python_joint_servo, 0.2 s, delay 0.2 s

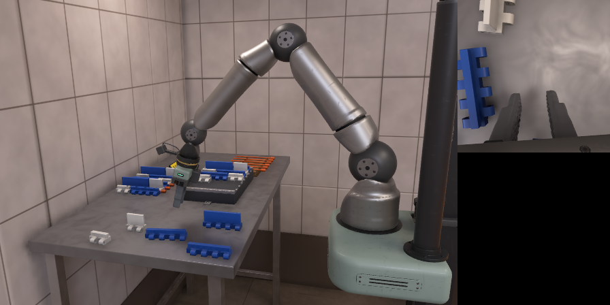R joints 17 32 17 108 -14 27 2, 589 -26 76, 26 2 -97, 11 -99 1, 28. Torso joints 531. Base. Camera 149 1017 507, 25 -94 -24, -97 -25 -2
arm.servo_j([0.295, 0.556, 0.292, 1.888, -0.252, 0.467, 0.036])
arm.gripper.move(0.028)
torso.move(0.531)
base.move(0.000, 0.000, 0.000)

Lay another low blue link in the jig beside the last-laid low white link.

arm.servo_j([0.089, 0.566, 0.236, 1.903, -0.285, 0.438, 0.196])
